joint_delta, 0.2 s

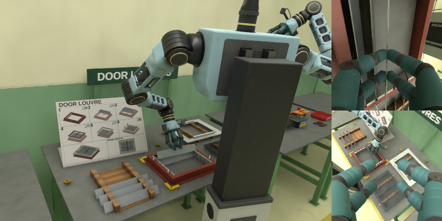R joints 7 72 44 115 132 -105 60, 326 -309 616, 20 73 -65, 96 -27 -1, 30, tips 19 -23 131, 19 23 131, -19 23 131, -19 -23 131. L joints 37 29 -75 77 81 -84 61, 298 110 74, -56 -19 -80, -75 -28 59, 0, tips 19 6 130, 19 -6 131, -19 -6 130, -19 6 130. Torso joints 894. Base. Camera -759 504 685, 90 -27 -35, -26 -96 9

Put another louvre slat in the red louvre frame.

R500500500500500500500501t500500500i500501501m500501501r500499501 L496504496512488509510500t500489495i500519489m500513493r500484492 B500500500
